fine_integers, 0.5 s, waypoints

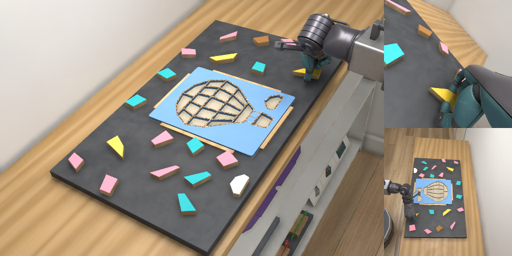R 597 -261 29, -1 0 -100, 12 -99 0, 5, tips 18 29 104, 18 65 105, 6 33 81, -8 30 73, -16 30 64. Base. Camera 404 806 830, 35 -65 -68, -91 -40 -8
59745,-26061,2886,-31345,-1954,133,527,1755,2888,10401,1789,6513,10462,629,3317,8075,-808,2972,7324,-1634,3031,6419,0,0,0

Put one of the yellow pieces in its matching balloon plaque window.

59812,-26060,4472,-31343,-1949,140,0,1762,3361,10165,1822,6071,10289,709,3100,7244,-788,2762,6555,-1597,2982,5827,0,0,0
